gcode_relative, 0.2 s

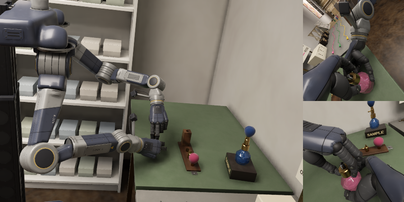R 484 -139 31, 31 76 -57, 92 -38 0, 52, tips 16 14 124, 25 81 125, 7 81 125, -10 43 55, -22 42 50. L 487 -135 72, 6 -9 -99, 20 98 -8, 27, tips 14 -25 124, 24 -67 126, 6 -67 125, -11 -43 55, -22 -42 51. Base. Camera 92 -1174 697, 31 87 -38, 95 -28 11

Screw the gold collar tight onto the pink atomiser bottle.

T1 G91 G1 X0.0 Y0.0 Z0.0 A0.0 B0.0 C0.0 S37.1
T2 G91 G1 X-0.5 Y0.4 Z-0.2 A0.1 B0.3 C20.0 S32.6
T2 M100 (thumb) -0.2 1.1 0.1
T2 M100 (index) 0.1 -1.2 0.0
